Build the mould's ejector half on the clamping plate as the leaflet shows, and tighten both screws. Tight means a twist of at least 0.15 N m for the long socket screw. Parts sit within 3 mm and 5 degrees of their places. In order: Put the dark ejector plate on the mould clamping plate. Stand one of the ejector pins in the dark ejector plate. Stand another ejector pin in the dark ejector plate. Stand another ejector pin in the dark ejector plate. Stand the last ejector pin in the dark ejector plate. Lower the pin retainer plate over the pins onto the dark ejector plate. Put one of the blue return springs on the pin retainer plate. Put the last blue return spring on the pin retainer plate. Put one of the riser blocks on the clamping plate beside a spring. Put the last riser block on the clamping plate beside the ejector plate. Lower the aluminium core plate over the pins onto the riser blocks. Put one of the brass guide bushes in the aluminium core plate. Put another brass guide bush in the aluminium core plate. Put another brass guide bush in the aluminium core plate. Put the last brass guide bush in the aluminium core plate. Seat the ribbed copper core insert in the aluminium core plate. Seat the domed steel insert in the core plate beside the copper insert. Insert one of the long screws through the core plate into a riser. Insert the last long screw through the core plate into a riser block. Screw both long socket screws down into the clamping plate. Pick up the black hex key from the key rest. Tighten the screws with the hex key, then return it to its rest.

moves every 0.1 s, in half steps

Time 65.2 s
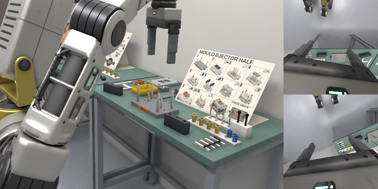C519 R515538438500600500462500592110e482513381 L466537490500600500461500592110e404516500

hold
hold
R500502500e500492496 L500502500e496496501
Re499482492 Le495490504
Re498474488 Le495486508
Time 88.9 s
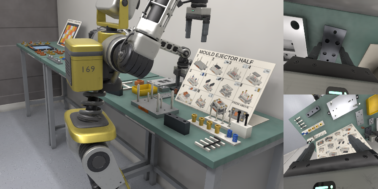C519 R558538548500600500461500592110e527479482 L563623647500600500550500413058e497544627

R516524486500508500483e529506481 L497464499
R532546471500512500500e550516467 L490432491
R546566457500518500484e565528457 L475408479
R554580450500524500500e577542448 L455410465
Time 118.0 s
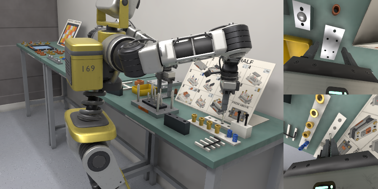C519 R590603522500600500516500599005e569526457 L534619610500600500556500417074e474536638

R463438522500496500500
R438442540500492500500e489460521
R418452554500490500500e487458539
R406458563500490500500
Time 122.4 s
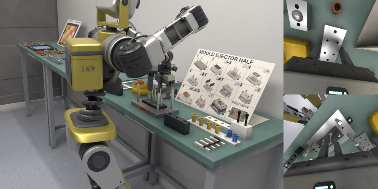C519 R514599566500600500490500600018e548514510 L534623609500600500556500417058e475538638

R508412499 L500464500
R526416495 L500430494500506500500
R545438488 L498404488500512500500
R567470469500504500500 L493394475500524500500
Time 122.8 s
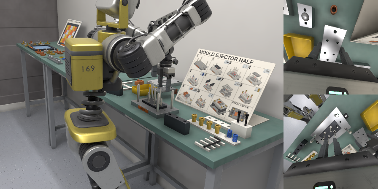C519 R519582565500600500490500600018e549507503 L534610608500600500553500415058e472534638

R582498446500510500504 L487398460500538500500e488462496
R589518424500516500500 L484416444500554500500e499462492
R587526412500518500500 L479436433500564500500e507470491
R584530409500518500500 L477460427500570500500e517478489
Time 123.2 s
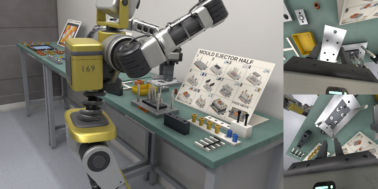C519 R537584550500600500501500600022e559507485 L530592597500600500518500402058e471526637

R581532408499518498504 L477480425500572500500e526484488
R581532408497520499500 L477492425500572500500e530488489
R581532408498520501500 L475498426500570500500e534490487
R583532407500520500500 L475500428500570500500e541490483
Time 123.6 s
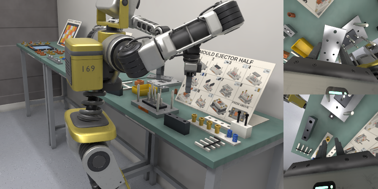C519 R555591531500600500515500599026e564511463 L525590582500600500465500406058e477523634

R583532407499518498505 L477500427500570500500e545490479
R583530407499518498500 L479502431500566500500e547490476
R581530408498520501500 L480506439498560501500e544494475
R581530408498520501500e493546417 L487516458498540501500
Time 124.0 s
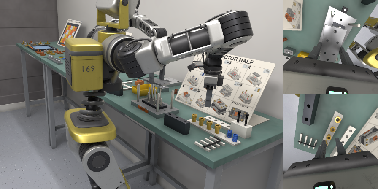C519 R573598511499600500529500596031e564517444 L520591567500600500425500434058e487522629

R580532411499518498503e491554424 L492522479500520500500
R570540423499516498500e490552440 L497514492
R554546439499512498500e494546462 L499502498500502500500
R532544465500508500500e500532483
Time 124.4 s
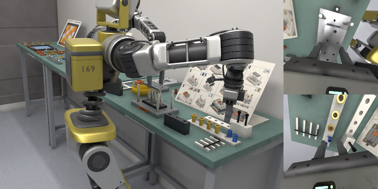C519 R587607494500600500540500592034e562528430 L519595564500600500419500442058e490523628

R514538486
R503522497
R500508500
hold
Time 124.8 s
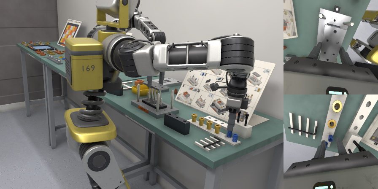C519 R589612492500600500541500591034e563531430 L520595564500600500419500442058e490522628

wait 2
L501498502
L501504502
L500510500
L500512500
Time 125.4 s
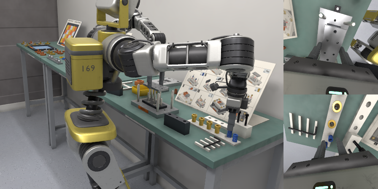C519 R589612492500600500541500591034e563531430 L520597564500600500419500442058e490523628

L500510500
L500504500
hold
hold
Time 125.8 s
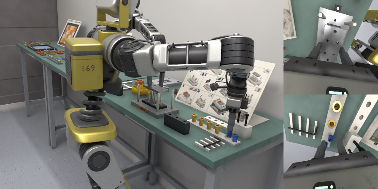C519 R589612492500600500541500591034e563531430 L520598564500600500419500442058e491524628

R500514500 L499512498
R498528501 L500530500
R499532498 L500546500
R500526500 L500552500
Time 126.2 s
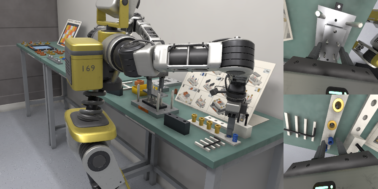C519 R589617492500600500541500591034e563533431 L520606564500600500419500442058e493528628

L500552500
R500504500499500498474 L500544500
R500500500 L500530500
R500500500500500500500 L498518501
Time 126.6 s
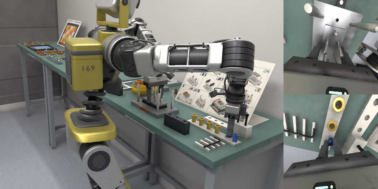C519 R589618492500600500541500591017e564533431 L520615564500600500419500442058e495534628

hold
hold
L499500498
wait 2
R500484500 L500502500500500500510
R498466501
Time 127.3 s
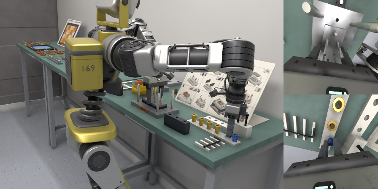C519 R589617492500600500541500591017e564533431 L520615564500600500419500442059e496534627

R489450510
R476442522500502500500 L500496500
R455450545500506500500 L500482500
R434468565498508501500 L501462502e488472502
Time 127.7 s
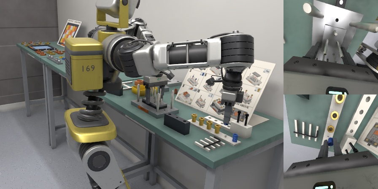C519 R584606497500600500543499590017e563529431 L520614564500600500419500442068e495534628

R423478580498510501500 L503432508e476456505
R416482584501510502500 L507406514e463446509
R412482586503510501500 L520396531
R414484585500510500500 L533402550
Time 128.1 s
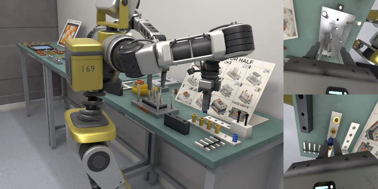C519 R566602515500600500550500587017e567524446 L522596568500600500419500442068e488524629

R415482587500512500500 L546420573
R414482585501512502500e500474598 L556442592
R414482585503510501500 L564462604
R415482587503510501500 L567474605
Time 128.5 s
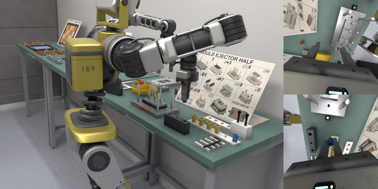C519 R548598533500600500556500583017e567519468 L533582586500600499419499442068e479522633

R416482584500510500500 L560484597
R418486579500510500500 L549492580
R433500566503508501500e469494584 L532508552
R452516550503506501500 L517520523
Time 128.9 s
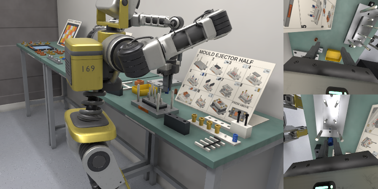C519 R531596550500600500562500578017e562517490 L543580603500600499419499442068e478525634

R474528527 L507518508
R489530510
R499520503
R500506500500500500500
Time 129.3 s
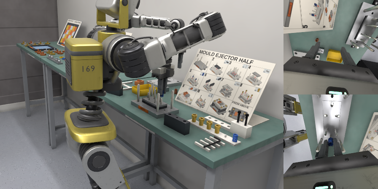C519 R527601554500600500563500577017e560519495 L544582604500600500419500442068e479526634

R500500500
hold
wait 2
R501502502
R501508502
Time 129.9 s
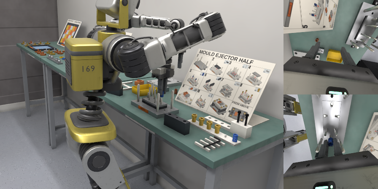C519 R527601554500600500563500577017e560519496 L544582604500600500419500442068e479526634

R500518500
R500528500
R500536500
R500532500
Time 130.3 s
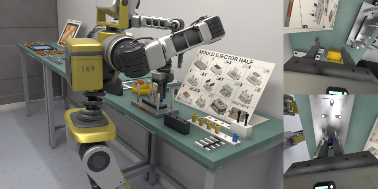C519 R527608554500600500563500577017e560522497 L544582604500600500419500442068e479526634

R500522500
R500510500
R500504500
hold
hold
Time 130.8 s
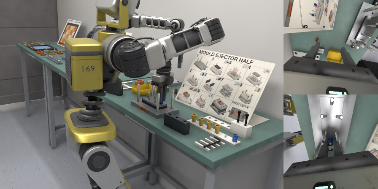C519 R527610554500600500563500577017e561524498 L544582604500600500419500442068e479526634

R500500500500500500511
hold
hold
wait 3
R500496500
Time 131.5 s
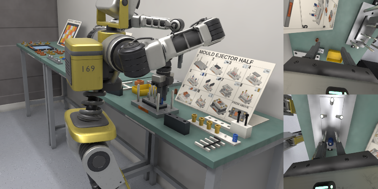C519 R527610554500600500563500577028e561524498 L544582604500600500419500442068e479526634

R500482500
R501460497
R505430492
R513408484
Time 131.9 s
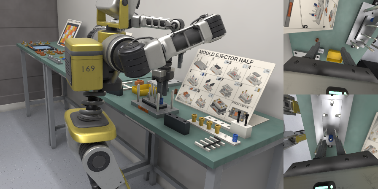C519 R528601553500600500563500577028e561520495 L544582604500600500419500442068e479526634

R534418464
R555448441
R573484422e525492399
R583512407500500500503e524508387
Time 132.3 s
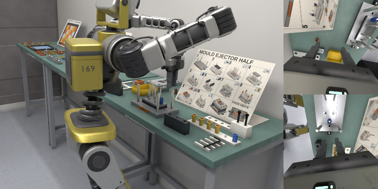C519 R538589542500600500563500577028e564514477 L544582604500600500419500442068e479526634

R588528403e519522384 Le499492498
R590532403e511528385
R590532403e500528391
R588532403
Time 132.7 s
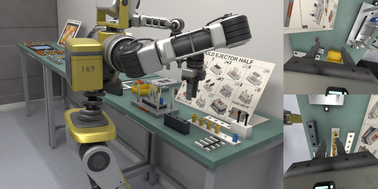C519 R558596521500600501563499577031e567520452 L544582604500600500419500442068e479525634

R588532403
R588532403497500499503
R588532403
R589532405e475530432
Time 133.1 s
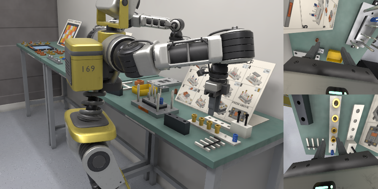C519 R576602500500600500563500578034e563528432 L544582604500600500419500442068e479525634

R581532413e477522449
R568530426e482518464
R546530451
R523530476
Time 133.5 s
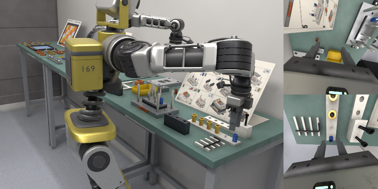C519 R591609484500600500563500578034e559532423 L544582604500600500419500442068e479525634

R508520493
hold
hold
hold
hold
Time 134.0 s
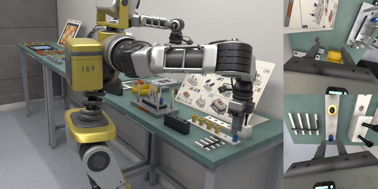C519 R592612483500600500563500578034e559533423 L544582604500600500419500442068e479525634

R501514502
R501528502
R500530500
R500524500
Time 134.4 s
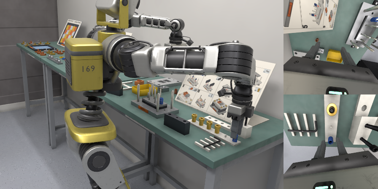C519 R592616484500600500563500578034e560535424 L544582604500600500419500442068e479525634

R498514501
hold
hold
R500500500500500500474
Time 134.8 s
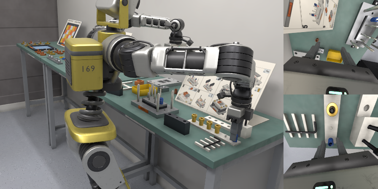C519 R592618484500600500563500578034e560536425 L544582604500600500419500442068e479525634

hold
hold
hold
hold
hold
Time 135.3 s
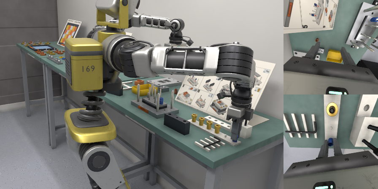C519 R592618484500600500563500578017e560536425 L544582604500600500419500442068e479525634

R500482500
R499462503
R487444516
R471436532
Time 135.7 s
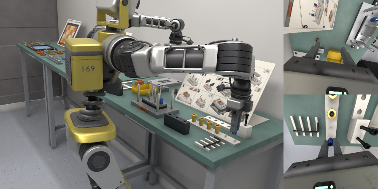C519 R590609486500600500563500577017e559533424 L544582604500600500419500442068e479525634

R448446560e510468526
R429464584e521464550
R418474594
R415474598
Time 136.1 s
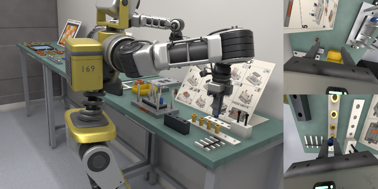C519 R574601504501600499563500577017e563526433 L544582604500600500419500442068e479525634

R413474598
R413474598e519468597
R413474598e511468605
R413474600e504472609
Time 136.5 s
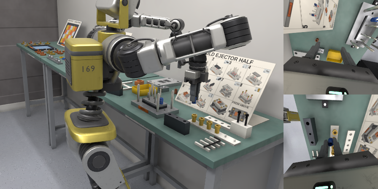C519 R555596525500600499563500578017e567520454 L544582604500600500419500442068e479525634

R413474598e495476613
R415474598e486478612
R415474598e476482613
R415474600e466484611
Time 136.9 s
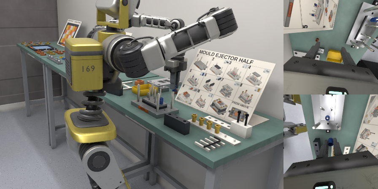C519 R537590546500600499563500577017e564515479 L544582604500600500419500442068e479525634

R415474600e457488608
R415476598e449494604
R419492592e446504597
R427514585e445516588
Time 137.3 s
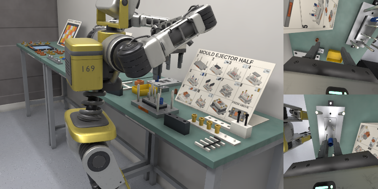C519 R519587566500600499563501577017e553514503 L544582604500600500419500442068e479525634

R446544563e458528571
R466566540
R486564520
R496550508
